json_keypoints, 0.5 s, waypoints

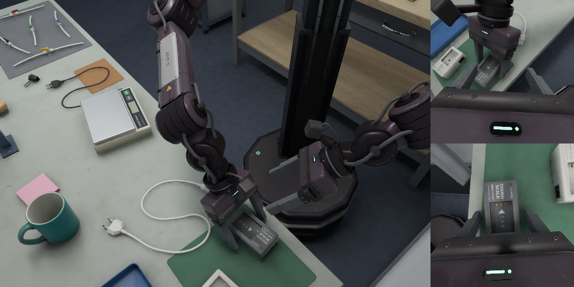R 603 -247 22, 32 38 -86, 76 -64 0, 82. L 556 -192 103, 7 -77 -64, -97 11 -24, 95. Camera 929 -256 679, -65 -9 -76, -7 100 -6
{"right": {"points": [564.3, -292.8, 125.7, 564.2, -213.8, 22.0, 642.3, -279.6, 22.0]}, "left": {"points": [547.7, -99.9, 179.4, 500.5, -185.4, 89.0, 611.6, -198.0, 116.1]}}

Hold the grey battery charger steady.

{"right": {"points": [564.9, -293.0, 125.5, 576.9, -224.1, 21.9, 630.1, -269.0, 21.6]}, "left": {"points": [547.4, -99.8, 179.6, 500.3, -185.3, 89.2, 611.3, -197.9, 116.4]}}
